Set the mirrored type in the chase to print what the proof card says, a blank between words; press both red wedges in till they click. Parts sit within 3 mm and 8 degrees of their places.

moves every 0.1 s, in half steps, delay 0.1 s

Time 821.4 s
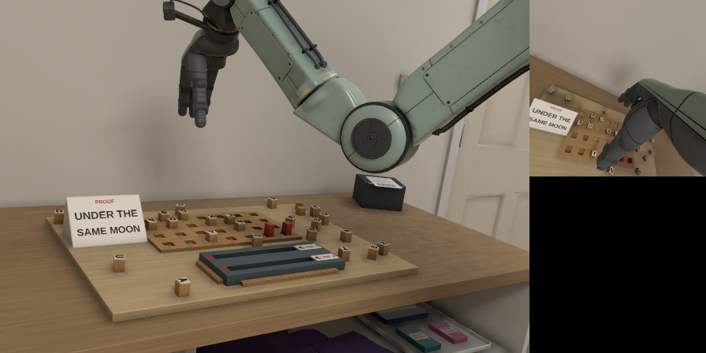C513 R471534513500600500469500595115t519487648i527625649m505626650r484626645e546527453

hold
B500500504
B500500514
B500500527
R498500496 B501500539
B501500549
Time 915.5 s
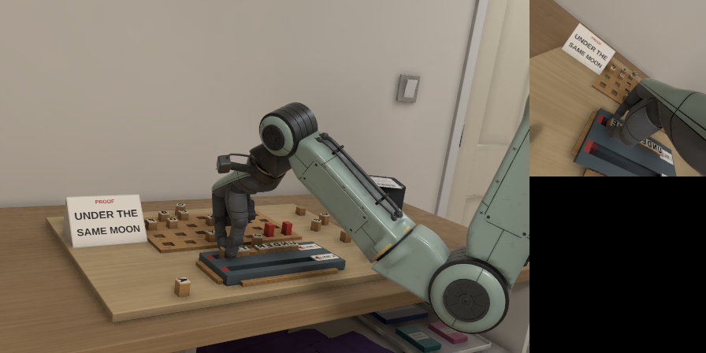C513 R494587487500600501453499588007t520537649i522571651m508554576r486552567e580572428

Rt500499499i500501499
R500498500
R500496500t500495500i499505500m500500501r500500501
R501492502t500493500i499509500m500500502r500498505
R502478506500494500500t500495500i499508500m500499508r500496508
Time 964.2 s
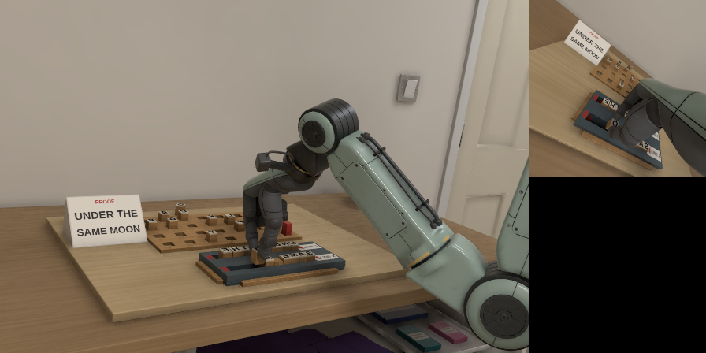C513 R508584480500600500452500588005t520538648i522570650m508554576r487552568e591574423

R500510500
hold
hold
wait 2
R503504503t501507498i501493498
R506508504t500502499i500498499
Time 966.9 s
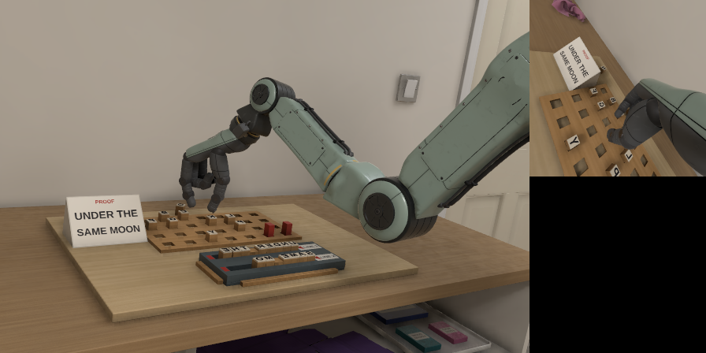C513 R475581535501600499408501539016t519532648i520581650m508553589r487548580e556551469

R465502556501480502500
R469502550501482502500
R469504550502484504500
R473512544501486502500
R480516534501488502500
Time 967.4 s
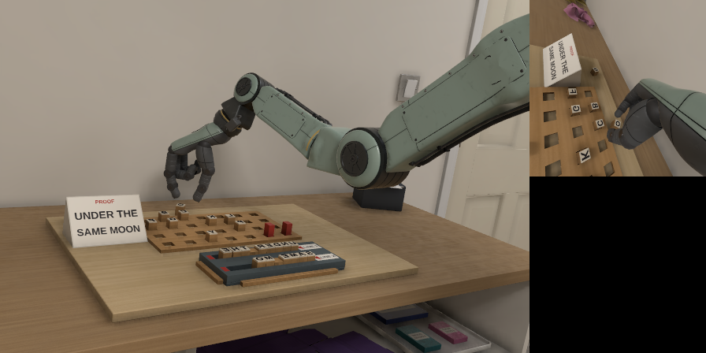C513 R466582550500600499402500522016t519532648i520581650m508553589r487548580e548534483

R488512518
hold
hold
hold
R499514498502498499500t500501500i500497500
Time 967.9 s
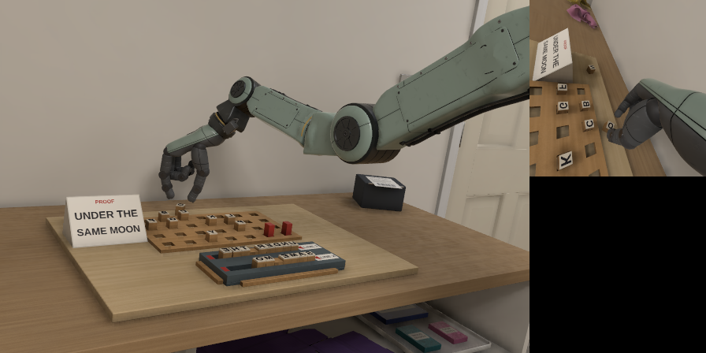C513 R464584554499600500402499518016t519532648i520581650m508553589r487548580e547531485

R499526498t500504500i500494500
R500524500
R500514500t500504500i501494500
R500506500t500504500i501494500
R500502500i501494500
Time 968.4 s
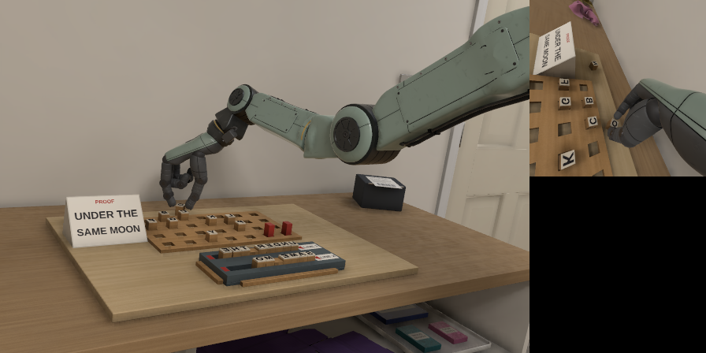C513 R464589553500600500401500517008t520536648i521574650m508553589r487548580e547531485

Rt500504500
Rt500502499i500496498m500500499
R500496500t501506498i501493497m500500496r500500497
R502476499t501509497i502491496r500500496
R502456495500502500500t501510497m500500496
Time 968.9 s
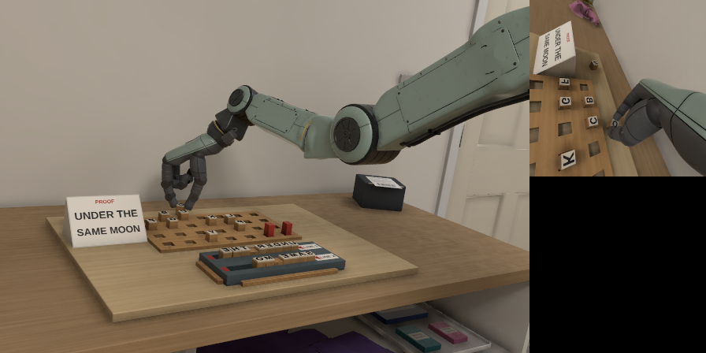C513 R464587553500600501401500517005t520537648i522570650m508553586r487548577e547531485

R511460480499508498500m500500496r500500496
R519476462499512498500i501491498m500500496
R522484454500514500500m500500496r500500497
R523484456500514500500m500500496r500501497
R527488450499516498500
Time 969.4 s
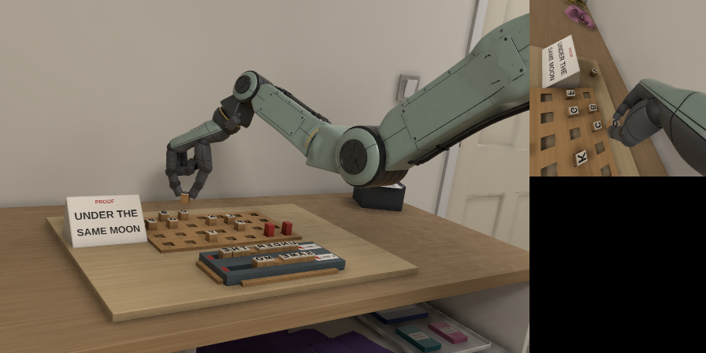C513 R468580546500600501403499526004t520538648i522570650m508553581r487548573e552543476

R533494439499520498500m500500497r500501497
R535498429497524499500
R539500423497526499500m500501497r500501498
R545500414499528498500
R550502408499530498500r500502499
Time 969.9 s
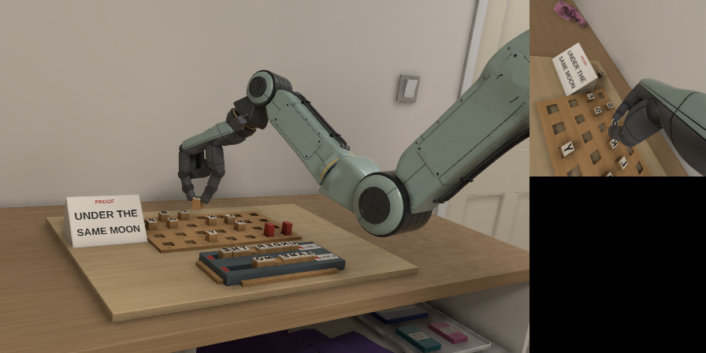C513 R479578525500600501413499549005t520538648i522570650m508554576r487550569e561559458

R555500397497534499500
R557500387497536499500
R560500384499538498500
R560502384498538496500
R560502384497538497500
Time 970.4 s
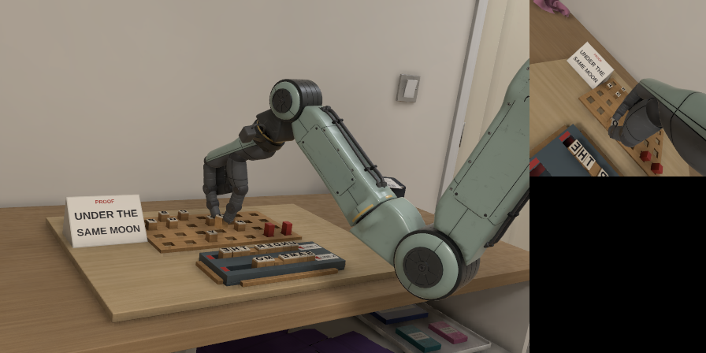C513 R493577498499600501431499573005t520538648i522570650m508554576r487552568e576570435

R558502389497536499500
R542512420499528498500
R523526456498514496500
R508524484497506497500
hold
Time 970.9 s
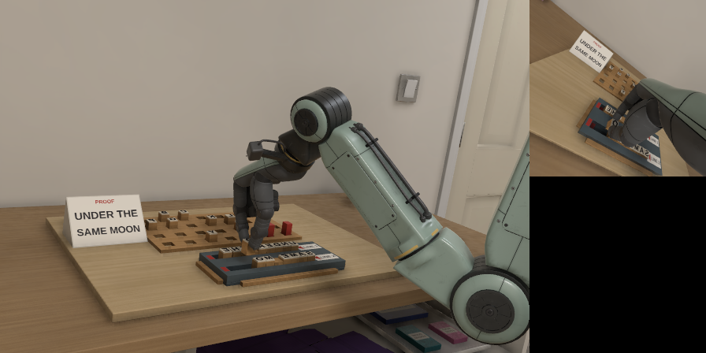C513 R504581477500600501451499587005t520538648i522570650m508554576r487552568e587573424

hold
hold
hold
hold
R502510499503502501500
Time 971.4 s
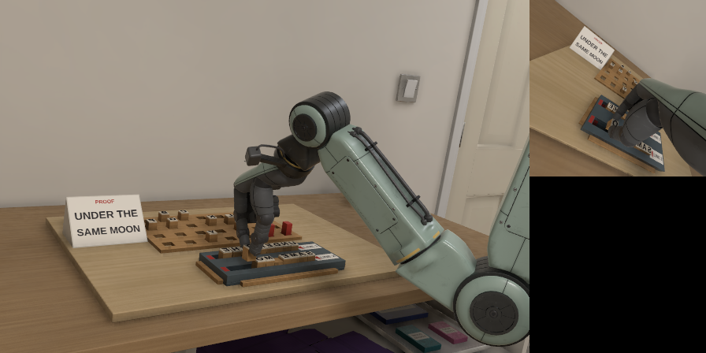C513 R504581477500600500451500587005t520538648i522570650m508554576r487552568e586573424

R502518499505504502500
R502518499505502502500
R502514499
R500510500
Rt502509498r500500499
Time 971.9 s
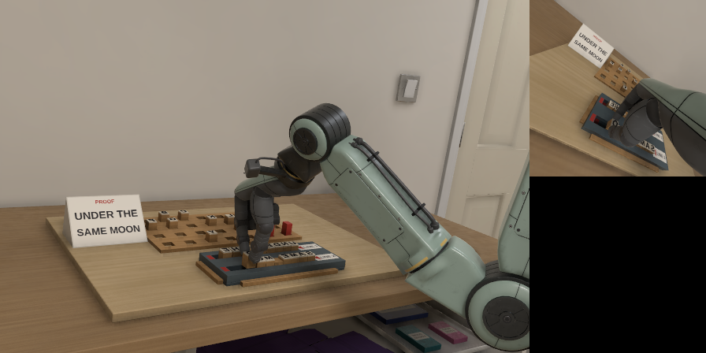C513 R504585477499600503453497588005t520538648i522570650m508554576r487552568e590574423

hold
hold
hold
hold
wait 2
R504506500t501504499i501495499
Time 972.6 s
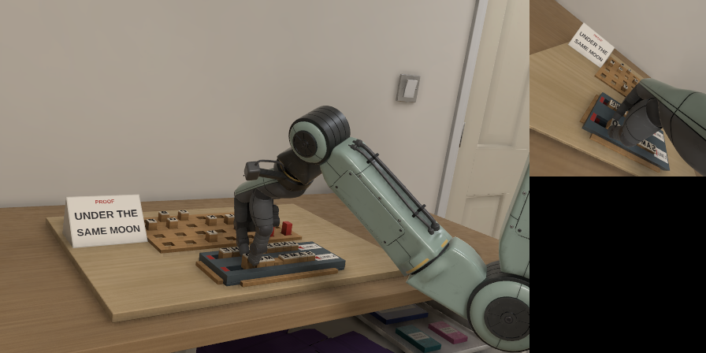C513 R504585477499600503453497588005t520538648i522570650m508554576r487552567e590574423

R506512504t500500499i500499500
R506510504t500499500i500501500
hold
Rt500499500i500501499
Rt500499500i500501500
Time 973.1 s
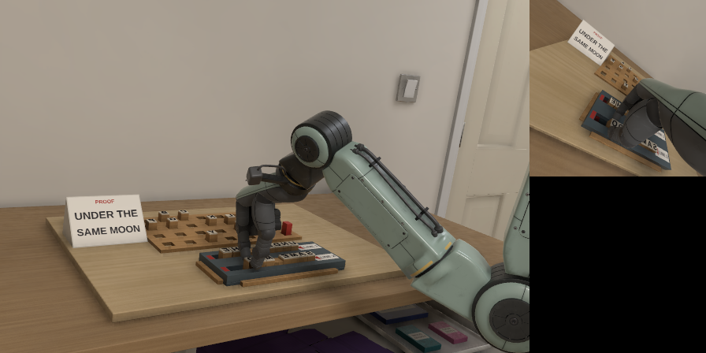C513 R505587478499600503453497588008t520536648i522572651m508554576r487552567e592574422

R500498500t500495500i499506500m500500501r500500501
R500492500t500494500i499509500m500500502r500498506
R499472503i499507500m500499508r500497508
R492450506t500499501m500499505r500497508
R465430521500496500500i499501500m500499509r500499506
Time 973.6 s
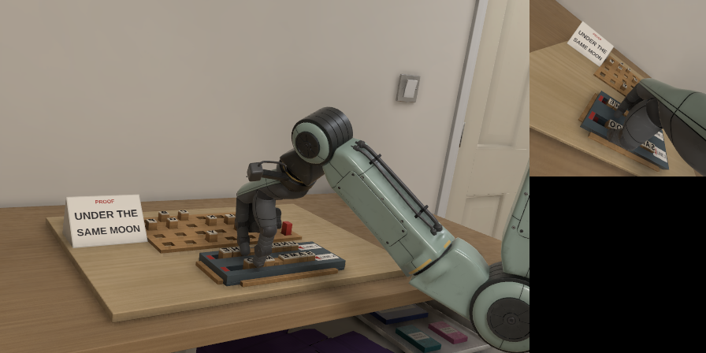C513 R504581478499600503453497588017t520530648i521581650m508553582r487548575e588573424

R436426539499492498500r500500504
R411450557499488498500t500501500m500500506r500500503
R395480565497486499500
R388494568498486501500r500500501
R388498568501486502500m499500501
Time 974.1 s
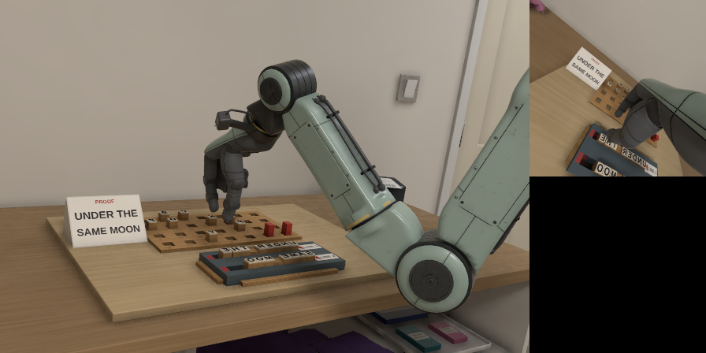C513 R480570493500600501443499582016t520532649i520581650m508552589r487548580e561565439

R391500567501486502500
R393502566501486502500
R398502562501486502500
R405502559501488502500
R412502554502490504500
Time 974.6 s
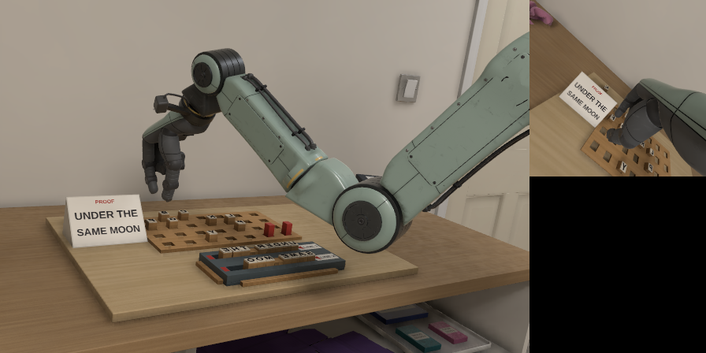C513 R454570509501600500434501575016t520532649i520581650m508552589r487548580e541550452

R419502549502490504500
R424504547502490504500
R433510541502490504500
R446524531501492502500
R457532527501496502500
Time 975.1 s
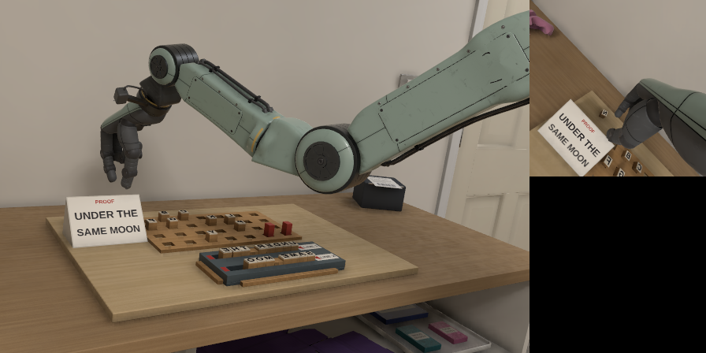C513 R433571522501600500427501568016t520532649i520581650m508552589r487548580e529533462

R459536526502496504500
R465540521502496504500
R479550513501496502500
R492548506
R498528501
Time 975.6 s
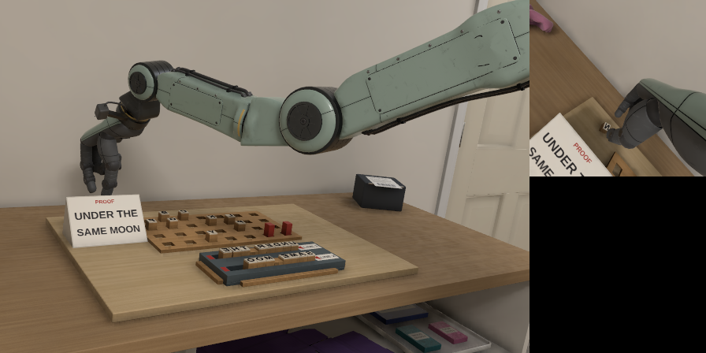C513 R425582527501600500424501565016t520532649i520581650m508552589r487548580e523524466

hold
hold
hold
hold
hold
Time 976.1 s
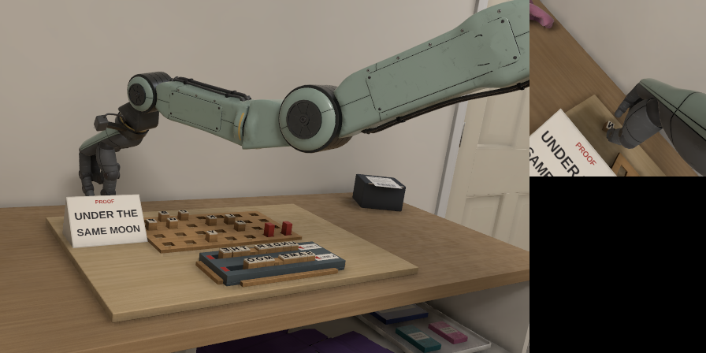C513 R425584527500600500424500566016t520532649i520581650m508552589r487548580e524525465

hold
R499500498
hold
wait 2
R502514504t499504500i500496500
R502526506t500506500i501494500
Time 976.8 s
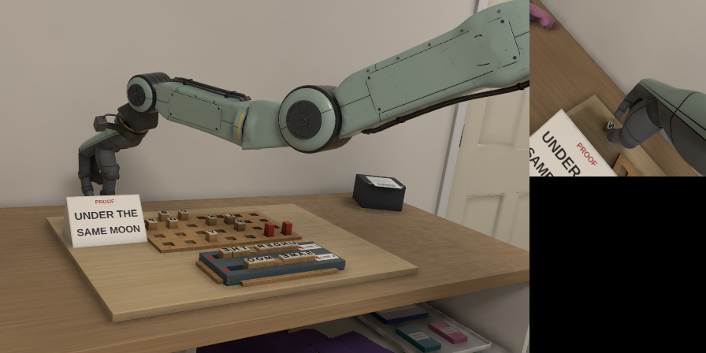C513 R425584527500600500424500566016t520532649i520581650m508552589r487548580e524524465

R503526503i501494500
R500516500t500505500i501494500
Rt499505500i500494500
Rt499505500i500494500
R502500499t500502499i500497499
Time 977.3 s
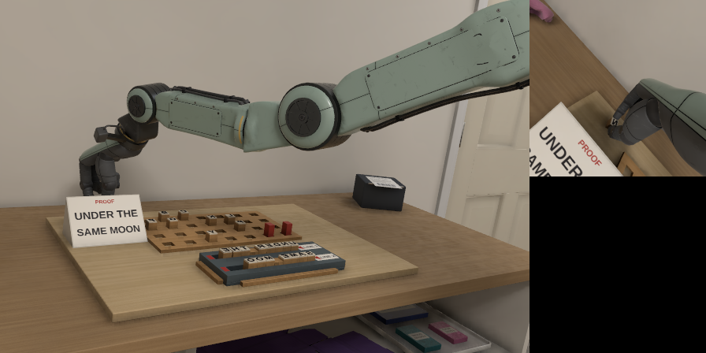C513 R425589527500600500425500566005t519539649i521573651m507552589r487548580e523524466

Rt501505498i501494498m500500498r500500497
R500502500m501500496r500500496
Rt501508498i501494498
Rm500500496r500500496
R500496500t501509498i501492498m500500496
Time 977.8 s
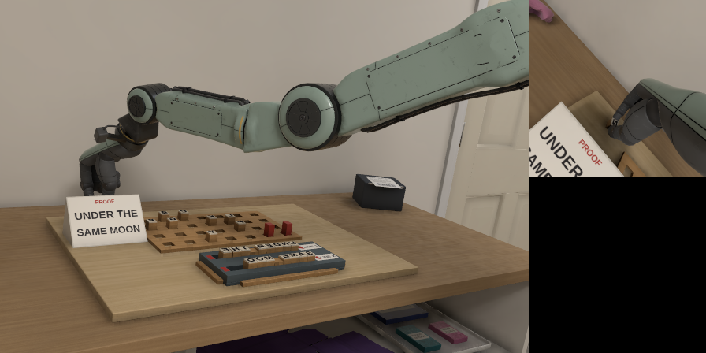C513 R425589527500600500425500566004t519539649i521572650m508552586r487548576e524524466

R502478499t502512497i502489497m500500496r500500497
R504456498498502501500m500500496r500501497
R510436494i502488497m500500496r500501497
R521426487500502500500m500500496r500501497
R530432479500504500500
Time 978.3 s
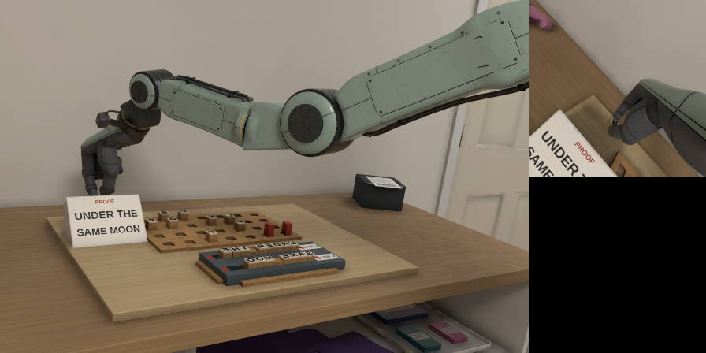C513 R426578526499600500425500566003t520540649i522572651m508553579r487549571e526529464

R540452471500506500500m500501497r500501498
R548470465499508498500
R554478463499508498500
R564484456499508498500r500502499
R574494448499510498500
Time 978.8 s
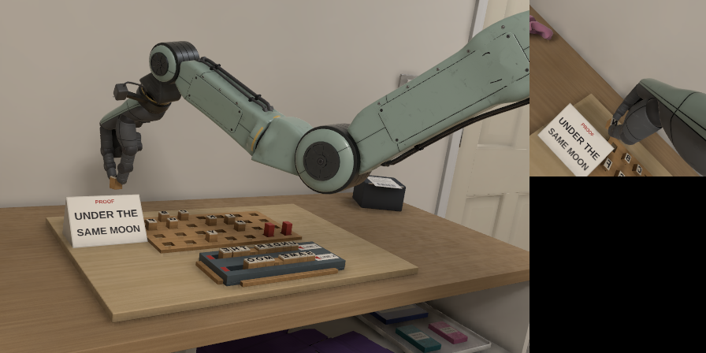C513 R439567518499600501430498571004t520540649i522572651m508554576r487550568e535543457

R582500442499512498500
R589502437499512498500
R593502433499514498500
R597502431498514496500
R599502431497514497500
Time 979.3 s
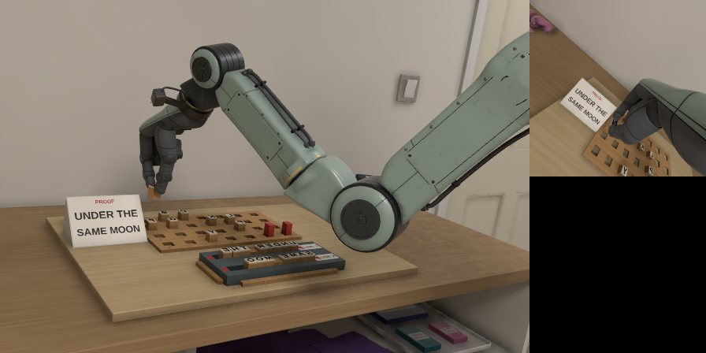C513 R463567501498600502439498579004t520540649i522572651m508554576r487552568e551559444

R599502431497514499500
R599504431499514498500
R599508431498516496500
R594520435498514496500
R580546443499512498500
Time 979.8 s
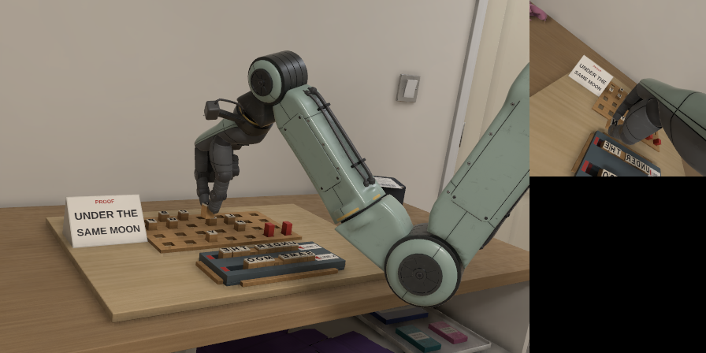C513 R490568482498600501450498586004t520540649i522572651m508554576r487552568e571570431

R560564458499508498500
R532562478498504496500
R510546494
R502524499
hold
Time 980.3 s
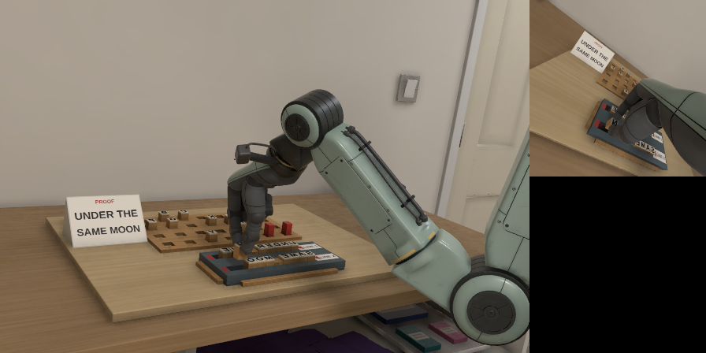C513 R500582475499600501454499589004t520540649i522572651m508554576r487552568e586573424

hold
hold
hold
R501508502503500503500
R503514501506500504500
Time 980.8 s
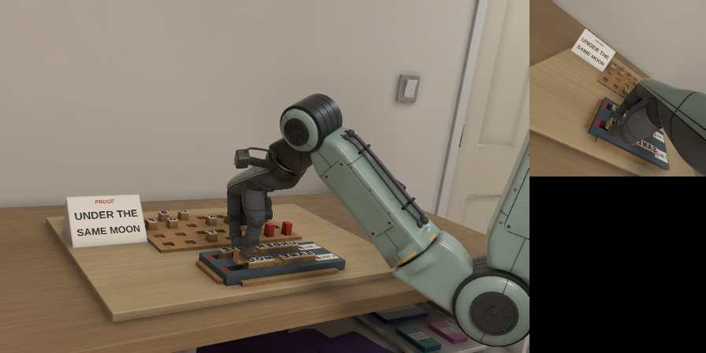C513 R500582475499600501454498589004t520540649i522572651m508554576r487552568e587573424

R504516498505500502500
R502516499
hold
hold
hold
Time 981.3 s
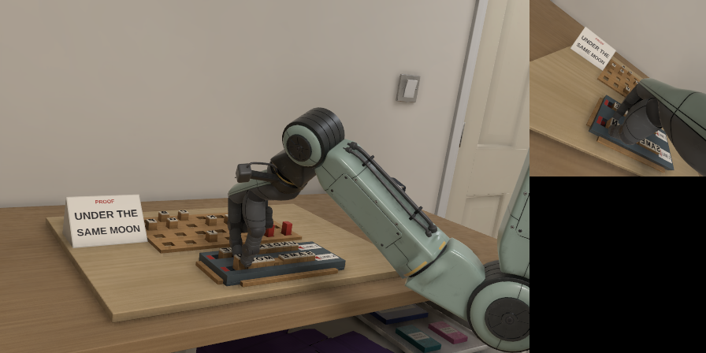C513 R501585475497600504454495589004t520540649i522572651m508554576r487552568e590574422

R500500500
Rt502508498i501491497
R503506501t500503499i500497499
R503510503t500499500i500501500
R503510503
